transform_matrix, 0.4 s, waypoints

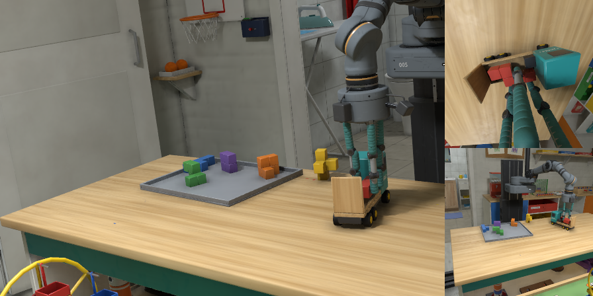R 670 167 69, 1 1 -100, -69 -73 -1, 35. Base. Camera 1923 955 533, -70 -67 -23, -66 74 -12
matrix: 0.726 -0.688 0.006 0.670 -0.688 -0.726 0.007 0.167 0.000 -0.009 -1.000 0.069; gripper: 0.035
base: 0.000 0.000 0.000

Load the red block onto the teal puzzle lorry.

matrix: 0.720 -0.694 0.007 0.670 -0.694 -0.720 0.007 0.167 0.000 -0.010 -1.000 0.067; gripper: 0.026
